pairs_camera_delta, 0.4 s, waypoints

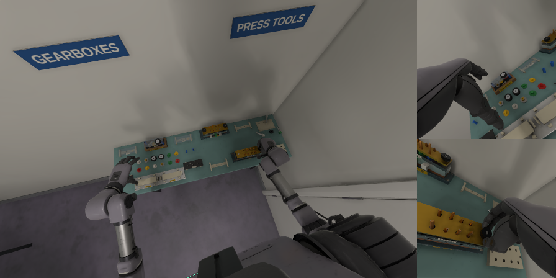R 322 60 891, -1 37 93, 5 -93 37, 18, tips 4 30 123, 22 61 123, 5 65 125, -12 41 58, -27 38 53. L -354 154 693, 1 14 99, 10 98 -14, 96, tips 15 12 123, 26 -105 124, 5 -106 125, -16 -106 122, -40 -102 103. Base. Camera 933, 0 -36 -93

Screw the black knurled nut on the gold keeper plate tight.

R: position x=+1 y=+1 z=+0 rotation rx=+0.5 ry=+4.6 rz=+10.5 grip=-16 thumb thumb_x=+20 thumb_y=+37 thumb_z=-17 index index_x=-1 index_y=-15 index_z=-5 middle middle_x=+0 middle_y=-20 middle_z=-9 ring ring_x=+0 ring_y=+2 ring_z=-2 little little_x=+0 little_y=+2 little_z=-2 | L: position x=+1 y=+0 z=+0 rotation rx=+0.0 ry=+0.1 rz=+0.0 | base forward=+0 left=+0 turn_left=+0.0
